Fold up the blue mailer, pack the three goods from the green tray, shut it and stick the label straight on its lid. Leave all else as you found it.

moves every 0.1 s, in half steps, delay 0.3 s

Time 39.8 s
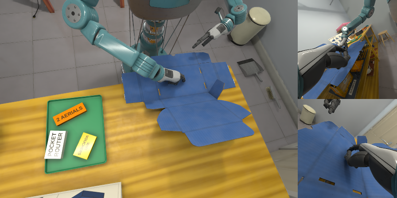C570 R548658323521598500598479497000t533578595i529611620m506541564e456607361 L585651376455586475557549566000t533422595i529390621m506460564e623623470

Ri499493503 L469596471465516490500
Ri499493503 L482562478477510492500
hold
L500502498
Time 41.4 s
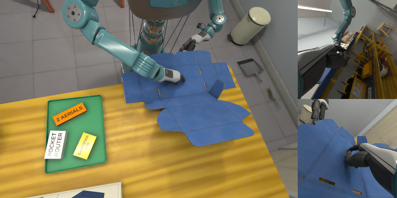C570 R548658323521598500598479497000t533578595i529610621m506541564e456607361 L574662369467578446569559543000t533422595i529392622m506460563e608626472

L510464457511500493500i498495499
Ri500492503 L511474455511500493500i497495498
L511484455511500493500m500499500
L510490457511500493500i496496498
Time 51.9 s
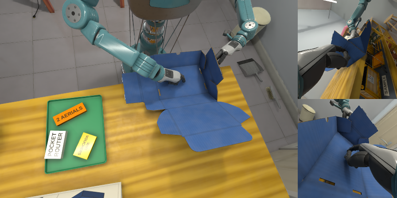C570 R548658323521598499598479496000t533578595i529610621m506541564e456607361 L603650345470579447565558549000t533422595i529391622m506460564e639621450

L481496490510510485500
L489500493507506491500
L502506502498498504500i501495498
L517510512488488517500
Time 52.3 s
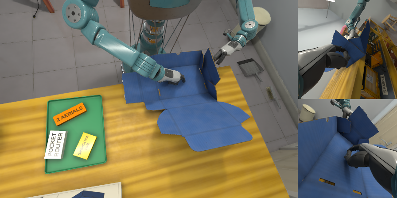C570 R548658323521598499598479496000t533578595i529610621m506541564e456607361 L601649344472582450569554549000t533422595i529390621m506460564e641620448

L531516523482484522500
L539520530486484518500i502497499
L542524532489484513500
L540530532489484511500i501500500
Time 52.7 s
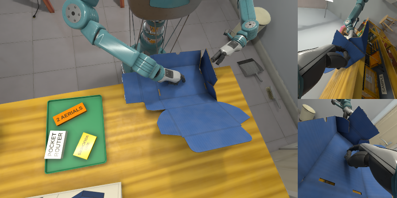C570 R548658323521598500598479496000t533578595i529610621m506541564e456607361 L602650345470581449567556549000t533422595i528389621m506460564e641620449

L529532531491486509500i500501501
L519528528495490507500i499503501
L511510531502498502500i499503501
L508486541511512493500
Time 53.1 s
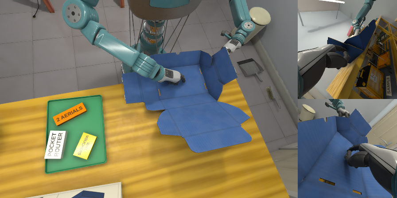C570 R548658323521598500598479496000t533578595i529610621m506541564e456607361 L610654351468572438554568550000t533422595i530386620m506460564e631623459

L509472549519520488500
L507468550521524488500
L506462538523522488500e583436509
L506450515525516485500e591428488
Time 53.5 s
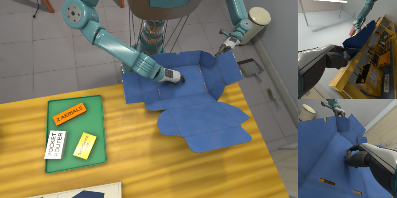C570 R548658323521598500598479496000t533578595i529610621m506541564e456607361 L613656358468572438554567551000t533422595i529390621m506460564e630622465

L504444502526512483500e589424471
L504440496526512481500e580426457
L503440494526512483500e571428448
L503440492526512483500
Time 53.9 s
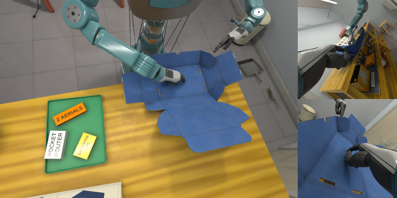C570 R548658323521598499598479496000t533578595i529610621m506541564e456608361 L614648367468584456567553552000t533422595i529390621m506460564e648608467

L503440494526512483500
L503440494526512483500
L503454494521508488500
L502478496
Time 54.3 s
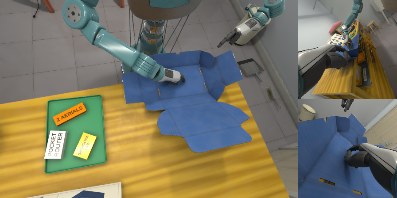C570 R548658323521598499598479496000t533578595i529610621m506541564e456607361 L615635366477594476578533554000t533422595i529390621m506460564e663593457

L500496498504500500500
hold
L500500498500500500500
hold
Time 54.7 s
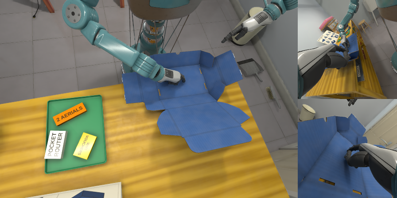C570 R548658323521598500598479496000t533578595i529610621m506541564e456607361 L616626366485598490583518553000t533422595i529390621m506460564e668586448

R496510504 L484502486500502498500
R496500504 L451504457502506498500e473564434
R496492502 L426502431502508496500e457584396
R496484500 L417496420503508494500
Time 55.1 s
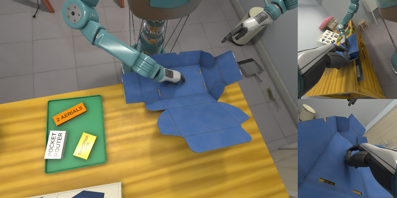C570 R548658323521598499598479496000t533578595i529610621m506541564e456607361 L616626366485599491583517553000t533422595i529390621m506460564e668586447

R480470498506506501500 L417494420503508494500
R453450495518518498500i501500500 L417492420501508494500
R429448489526528497500i500507498 L419500420501508494500
R416462485530532497500i500508497e433468517 L423514422502506496500
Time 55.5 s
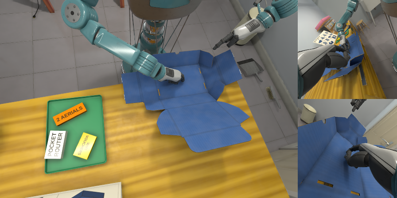C570 R547656323518598500598482496000t533578595i529603624m506541564e455606360 L603627354488599494586514549000t533422595i529390621m506460564e660600429

R413480479532532495500i499506498 L437540434502506496500
R413492473530532495500i500503499 L457572452501508494500
R413500471530532495500 L474596466501508494500
R413500471530532495500 L483606474502508496500
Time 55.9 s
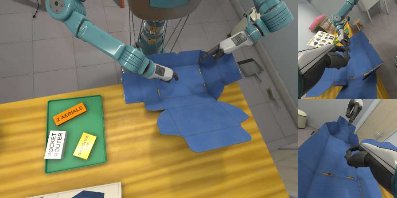C570 R534647322521597512596482476000t533578595i529607622m506541564e444601362 L586627337492600497589509544000t533422595i529390621m506460564e647605405

R413500471530532495500 L488588483500506496500
R415500471530530495500 L495556492
R416500469530530495500 L500532498
R418500466530532497500 L500526500
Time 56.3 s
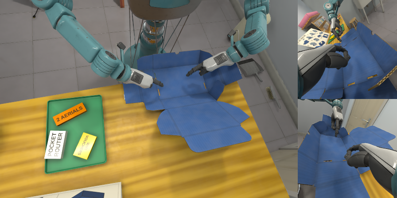C570 R516645316530592527586486451000t533578595i529610621m506541564e434597367 L579645329496600499592504539000t533422595i529390621m506460564e637609398

R441510456530532497500 L500526502
R478526442530532497500 L500524500
R509542429526526495500 L502520500
R524552421516516498500 Li499501501
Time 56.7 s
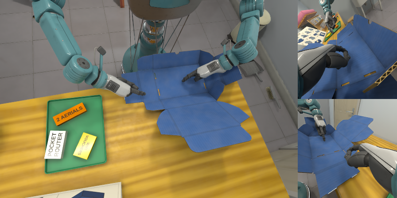C570 R498645310541583538572496431000t533578595i529610621m506541564e430595370 L578654328497600499593503538000t533422595i529390621m506460564e634611399

R526542437
R515522468500502502500 Li498503501
Li498503501
Li498504501
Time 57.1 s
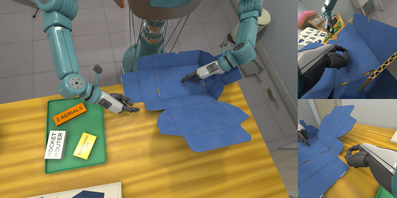C570 R498652296551574544558508419000t533578595i529610621m506541564e443598361 L579656328495600497593506537000t533422595i530388620m506460564e634612400

Li498504502
hold
Li498504502
R500502496
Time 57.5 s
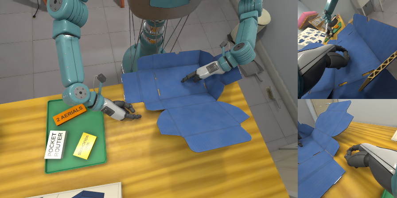C570 R499655293551574544557509419000t533578595i529610621m506541564e449599357 L578656328494600497593507537000t533422595i529389620m506460564e634612400

Li498505502
hold
hold
R521502504 Li498505502
R539504510e498502502
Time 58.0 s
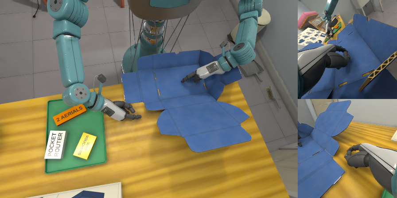C570 R499655292551574544557509419000t533578595i529610621m506541564e449599357 L578656328494600497593507537000t533422595i529389621m506460564e634612400

R548506513500498500500e500504502 Li498506502
R542502516
R525482528
R502460540 L502516502
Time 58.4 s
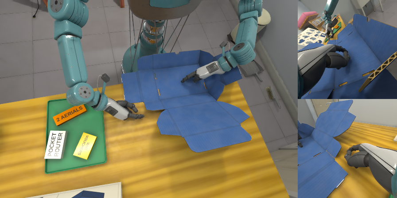C570 R504655294551574544558509419000t533578595i529610621m506541564e449599358 L578656328494600497593507537000t533422595i529389621m506460564e633612400

R497456547 Li497506502
R504464542
R514470539
R522474536
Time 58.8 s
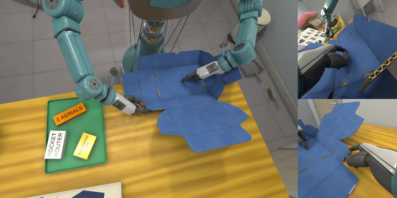C570 R509651299550574544558509419000t533578595i529610621m506541564e443599361 L578656328493600497593507537000t533422595i529390621m506460564e633612400

R529478529 Li498506503
R537482524
R542486518
R544492514
